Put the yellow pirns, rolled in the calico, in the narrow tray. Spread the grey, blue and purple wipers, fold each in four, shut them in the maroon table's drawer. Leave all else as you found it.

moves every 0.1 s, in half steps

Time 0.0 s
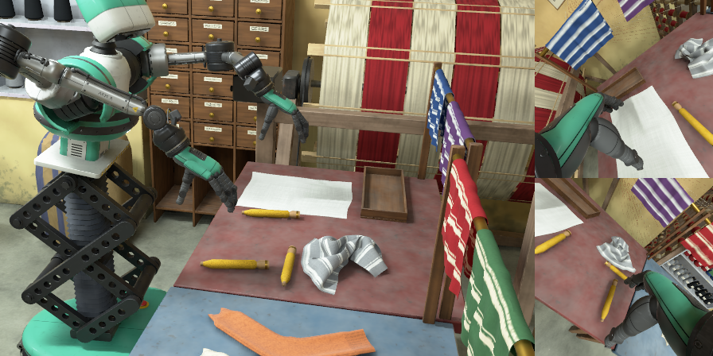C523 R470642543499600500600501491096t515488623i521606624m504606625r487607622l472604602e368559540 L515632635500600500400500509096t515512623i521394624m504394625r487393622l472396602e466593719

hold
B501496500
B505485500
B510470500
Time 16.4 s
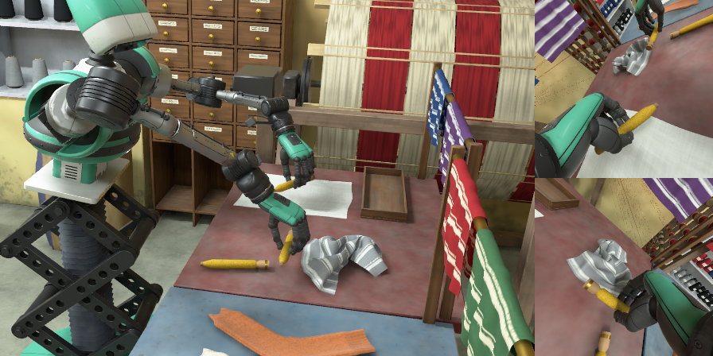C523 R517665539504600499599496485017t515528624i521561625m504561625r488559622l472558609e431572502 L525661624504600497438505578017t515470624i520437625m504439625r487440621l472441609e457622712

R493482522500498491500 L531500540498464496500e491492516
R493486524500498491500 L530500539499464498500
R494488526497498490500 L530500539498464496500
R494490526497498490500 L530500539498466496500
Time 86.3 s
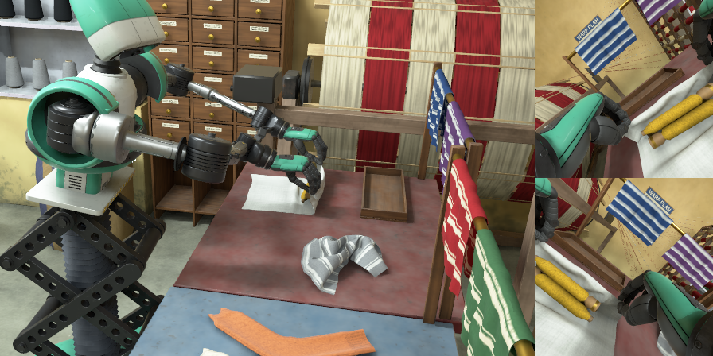C523 R534666618550587498587450496000t516544622i521558625m504559625r487554622l472555609e471613538 L545663668551585485419553524000t514450620i521444625m505446623r487448622l472446609e430614722

R473514505498500479500 L478514501493502483500
R478514505499500480500 L480516501496500484500
R480514504500500482500 L485516501498500488500e474530498
R483510502499500485500 L488512502497500490500e478528496
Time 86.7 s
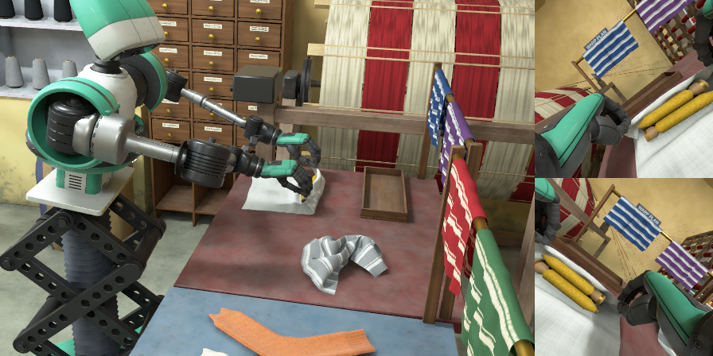C523 R530668619561579497579439496000t516545622i521558625m504559625r487554622l472555609e471617540 L542665668559579482425562523000t514450620i521444625m505446623r487448622l472446609e424619722

R489506501499500489500 L489508501498500492500e482524496
R494504501499500494500 L492506502497500495500
hold
L500500500
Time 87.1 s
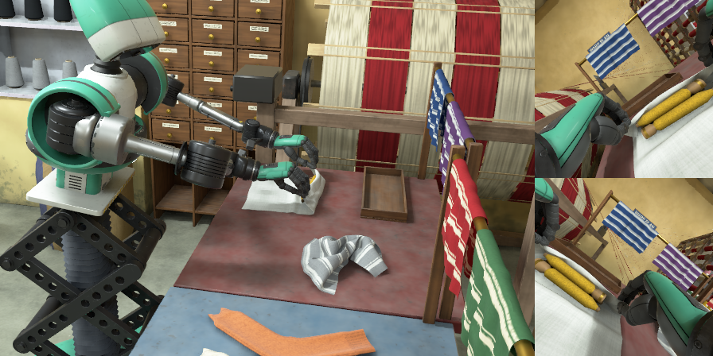C523 R529668619564577497577436497000t516545622i521558625m504559625r487554622l472555609e471618541 L541666669562577481427564522000t514450620i521444625m505446623r487448622l472446609e421623721

hold
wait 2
R497500499501500497500 L498500501501500497500
R496502500500500496500 L497500499500500496500
R493504499500500491500 L495504498498500492500
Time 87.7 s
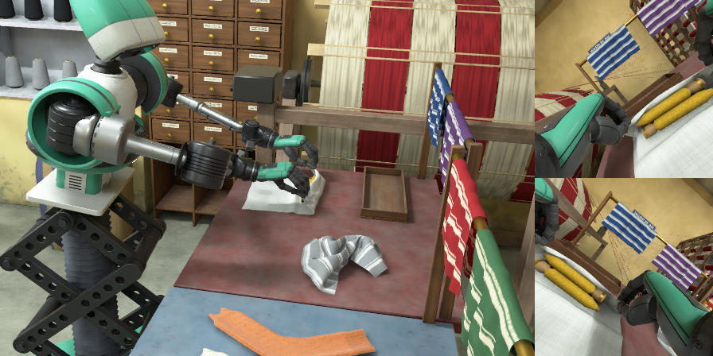C523 R528669619565576497576435497000t516545622i521558625m504559625r487554622l472555609e470618541 L540667669563576481428565522000t514450620i521444625m505446623r487448622l472446609e420625721

R491504500499500489500 L493504499496500488500
R489506501500500484500e498506513 L488508504494500485500
R488508502499500480500 L487508505494500480500
R485510501499500478500e493524513 L487510505493500479500
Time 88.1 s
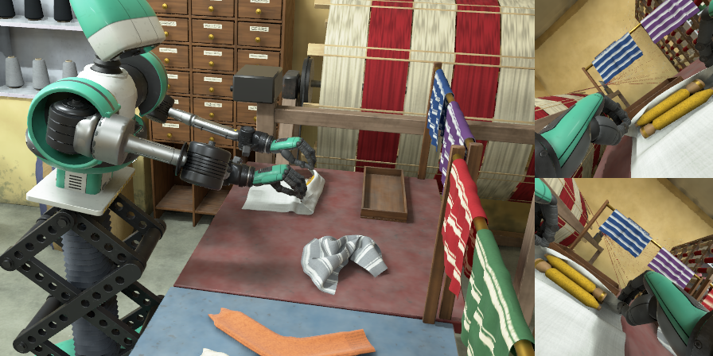C523 R527670619573569497569427497000t516545622i521559625m504559625r487554622l472555609e470620543 L539667669570568479435573520000t514450620i521444625m505446623r487448622l472446609e412639714

R485510501498500479500e488538507 L487512505494500480500
R487510498500500482500e488538502 L488510504495500482500
R492506498499500485500e488528502 L490506503496500484500
R493506499499500489500 L494506501497500490500
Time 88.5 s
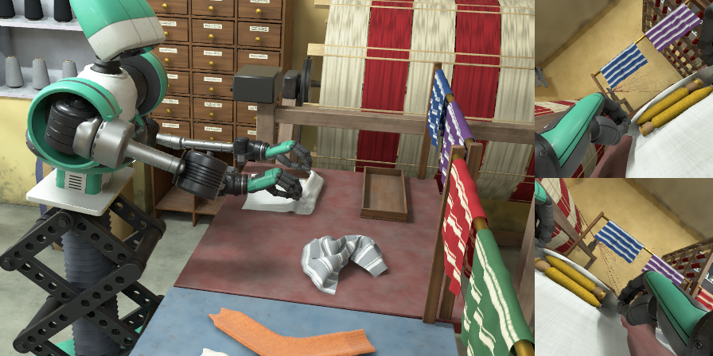C523 R524671619581559496559419498000t516545622i521559625m504559625r487554622l472555609e468627544 L537669670578558477444581517000t514450620i522444625m505446623r487448622l472446609e403657697

R496502500501500493500e493518499 L496502500499500494500
Re495514498 L498500501498500496500
L500500500
R500498500
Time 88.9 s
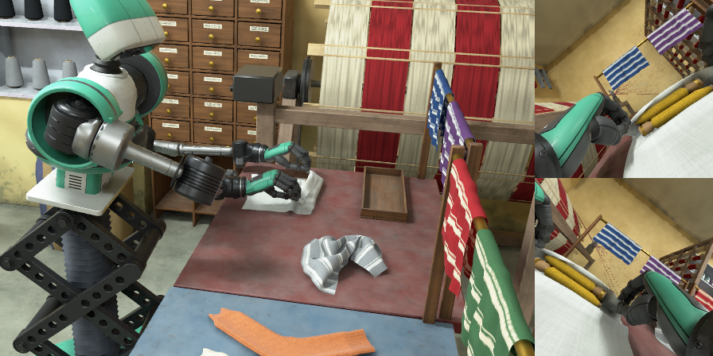C523 R524671620583556496556417497000t516545621i521559625m504559625r487554622l472555609e467629544 L536670670580556476447583516000t514450620i522444625m505446623r487448622l472446609e402660693

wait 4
L500498500
hold
hold
hold
Rt501510496i500491497m500495498r500501500l500501500 Lt502494497i499508497m500501500r500499500l500499501
Rt500500499i500497499m500499499r500505500l500506500 Lt502505501i499501499m500496501r500494500l500494501
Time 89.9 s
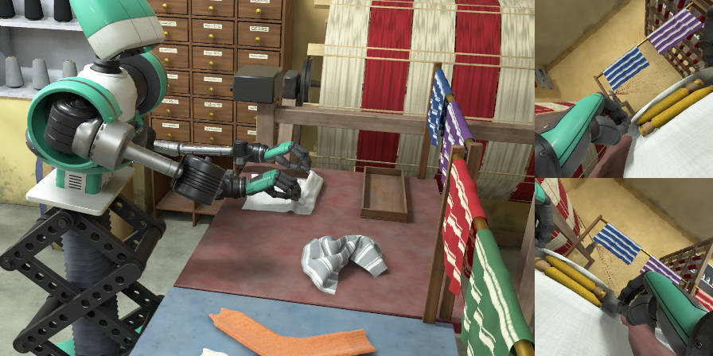C523 R524672620583556496556417497000t516545622i521559625m504559625r487554622l472556609e467629544 L536670670580556476447583516000t514450620i521444625m505446623r487447622l472445609e402660693

Rt499488502i500504500m500504500r500507499l500509500 Lt501517504i500493501m500491502r500490500l500492500
Rt499484503i500507500m500506500r501507499l500507500 Lt501521504i500491501m499489502r501492499l500490500
Rt499484503m500507501r500508500l500508500 Lt500517503r500492500l501493500
Rt499492501m500504500 Lr500495500l501494500
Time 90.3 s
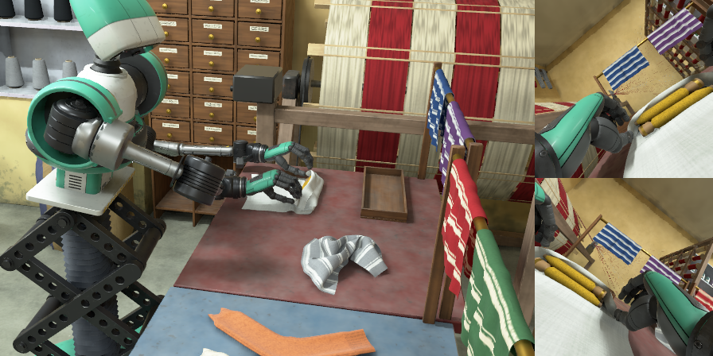C523 R524672620583556496556417497021t515529624i521565625m504565625r488563621l472566609e467629544 L536670670580556476447583516020t515470624i521436626m504435626r488437621l472435610e402660693

Rm500501500
Lr500498500
hold
hold
